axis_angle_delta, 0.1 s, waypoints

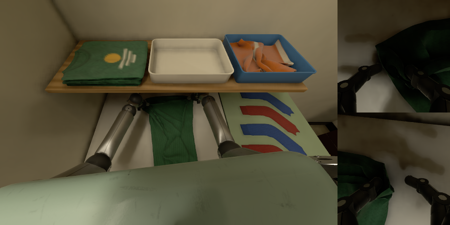R 670 -267 778, 47 -5 -88, 4 -100 8, 34, tips 0 -27 145, 23 103 129, 0 25 147, -23 101 130. L 651 139 778, 47 3 -88, -10 -99 -9, 35, tips 0 27 145, 23 -102 129, 0 -25 147, -23 -102 129. Base. Head -6 59. Camera 123 -8 1511, 51 -6 -86, -11 -99 0

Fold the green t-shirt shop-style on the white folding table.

right position: 0.0 0.0 0.7; rotation: -1.00 0.00 0.01 0.8; gripper: 3.5; thumb: 0.0 0.0 0.0; index: 0.0 0.0 0.0; middle: 0.0 0.1 -0.1; ring: 0.0 0.1 -0.2
left position: 0.0 0.1 0.5; rotation: 0.97 -0.23 0.00 0.7; gripper: 3.5; thumb: 0.0 0.0 0.0; index: 0.0 -0.1 -0.1; middle: 0.0 0.0 0.0; ring: 0.0 0.0 0.0
base: 0.0 0.0 0.0
